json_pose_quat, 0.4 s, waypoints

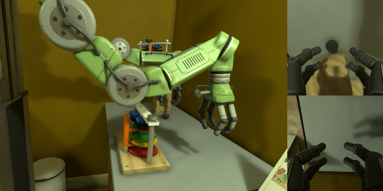R 548 -197 138, 9 0 -100, 1 100 0, 36, tips 19 -26 146, 18 26 147, -18 26 147, -18 -26 147. L 599 237 116, 0 29 -96, -100 2 1, 59, tips 19 37 147, 18 -37 147, -18 -37 147, -18 38 146. Base. Camera 146 -605 335, 33 92 -20, 94 -33 5
{"right": {"position": [0.548, -0.197, 0.138], "rotation": [0.043, 0.006, 0.999, 0.000], "gripper": 0.036, "thumb": [0.019, -0.026, 0.146], "index": [0.018, 0.026, 0.147], "middle": [-0.018, 0.026, 0.147], "ring": [-0.018, -0.026, 0.147]}, "left": {"position": [0.599, 0.237, 0.116], "rotation": [0.101, -0.693, 0.706, 0.103], "gripper": 0.059, "thumb": [0.019, 0.037, 0.147], "index": [0.018, -0.037, 0.147], "middle": [-0.018, -0.037, 0.147], "ring": [-0.018, 0.038, 0.146]}, "base": [0.000, 0.000, 0.000]}

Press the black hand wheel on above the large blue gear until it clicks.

{"right": {"position": [0.549, -0.198, 0.137], "rotation": [0.042, 0.007, 0.999, 0.001], "gripper": 0.037, "index": [0.018, 0.027, 0.147]}, "left": {"position": [0.615, 0.266, 0.081], "rotation": [0.091, -0.835, 0.523, 0.149]}}
